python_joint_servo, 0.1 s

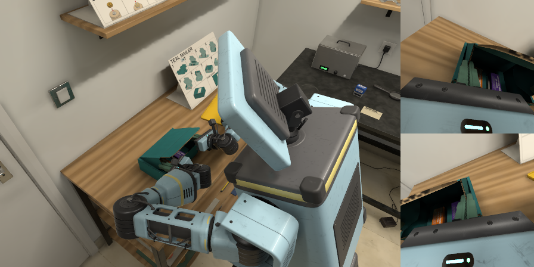R joints 109 31 -117 125 2 -92 121, 526 -120 912, 92 -2 -38, -7 -99 -11, 2. L joints 105 24 -113 122 3 -97 120, 522 80 909, 93 3 -37, 9 -99 13, 2. Torso joints 421. Base. Camera 1 549 1802, 40 -57 -72, -81 -58 1
right.servo_j([1.908, 0.533, -2.043, 2.190, 0.042, -1.613, 2.104])
right.gripper.move(0.002)
left.servo_j([1.835, 0.417, -1.971, 2.125, 0.046, -1.697, 2.091])
left.gripper.move(0.002)
torso.move(0.421)
base.move(0.000, 0.000, 0.000)

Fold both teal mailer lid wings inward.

right.servo_j([1.887, 0.519, -2.064, 2.177, -0.007, -1.635, 2.118])
right.gripper.move(0.000)
left.servo_j([1.824, 0.409, -1.992, 2.123, 0.004, -1.701, 2.102])
left.gripper.move(0.000)
